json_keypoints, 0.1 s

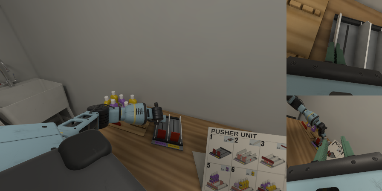R 376 -177 1177, 42 91 1, 65 -30 70, 36. L 622 356 864, 52 27 -81, 46 -89 0, 3. Base. Head 41 31. Camera 121 59 1432, 64 56 -52, 66 -75 0
{"right": {"points": [325.9, -286.0, 1176.2, 357.5, -168.4, 1157.9, 393.8, -185.3, 1196.9]}, "left": {"points": [559.4, 324.1, 961.0, 627.5, 345.6, 863.9, 617.0, 366.3, 863.8]}, "base": [0.0, 0.0, 0.000], "head": [0.722, 0.546]}

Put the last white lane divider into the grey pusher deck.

{"right": {"points": [325.8, -286.0, 1175.9, 357.6, -168.4, 1157.8, 393.8, -185.5, 1196.9]}, "left": {"points": [559.2, 323.8, 958.6, 626.8, 346.7, 861.6, 617.6, 364.6, 861.6]}, "base": [-0.1, 0.1, 0.000]}
